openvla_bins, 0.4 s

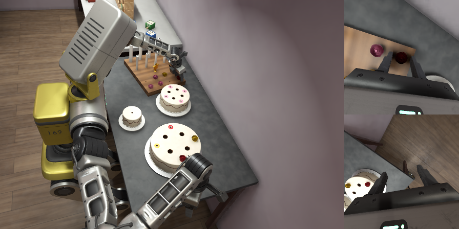R 69 287 827, -1 69 72, -36 67 -65, 80. L 43 -236 1573, 14 48 86, 60 65 -46, 47. Base. Camera 1062, 14 -65 -74

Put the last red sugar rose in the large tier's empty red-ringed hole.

128 128 128 128 128 128 185 128 128 128 128 127 127 63 128 128 128
